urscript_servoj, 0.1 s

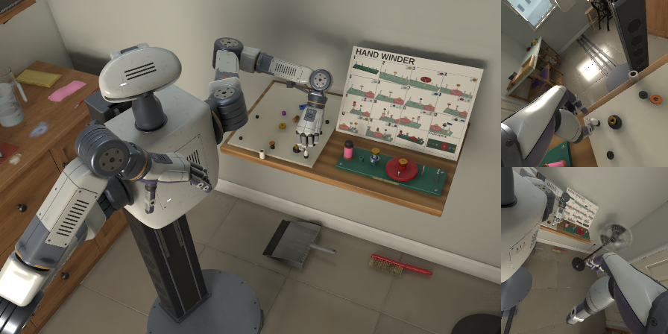R joints -66 130 126 118 -48 89 -172, 299 -118 458, -1 0 -100, 18 98 0, 96, tips 15 -12 123, 21 106 124, 4 106 125, -13 107 122, -28 104 102. L joints 97 142 -108 117 116 -86 -100, 117 487 66, 0 0 -100, -30 95 0, 12, tips 15 -28 124, 15 -65 126, 6 -44 74, -10 -41 66, -21 -39 60. Torso joints 694. Base. Camera 935 -439 1186, -55 46 -70, 70 71 -9
servoj([-1.1600, 2.2643, 2.1994, 2.0608, -0.8462, 1.5458, -3.0064]) # right
rq_move(0) # right
set_thumb([0.015, -0.012, 0.123]) # right
set_index([0.021, 0.106, 0.124]) # right
set_middle([0.004, 0.106, 0.125]) # right
set_ring([-0.013, 0.107, 0.122]) # right
set_little([-0.028, 0.104, 0.102]) # right
servoj([1.6978, 2.4749, -1.8831, 2.0432, 2.0162, -1.4964, -1.7406]) # left
rq_move(224) # left
set_thumb([0.015, -0.028, 0.124]) # left
set_index([0.015, -0.065, 0.126]) # left
set_middle([0.006, -0.044, 0.074]) # left
set_ring([-0.010, -0.041, 0.066]) # left
set_little([-0.021, -0.039, 0.060]) # left
set_torso([0.694])
set_base([0.000, 0.000, 0.0000])

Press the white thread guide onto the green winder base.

servoj([-1.1579, 2.2650, 2.2001, 2.0580, -0.8447, 1.5478, -3.0063]) # right
servoj([1.6564, 2.4462, -1.9308, 2.0228, 2.0226, -1.4308, -1.7804]) # left
set_index([0.015, -0.065, 0.125]) # left
set_middle([0.006, -0.044, 0.075]) # left
set_torso([0.693])
set_base([0.000, 0.000, 0.0001])
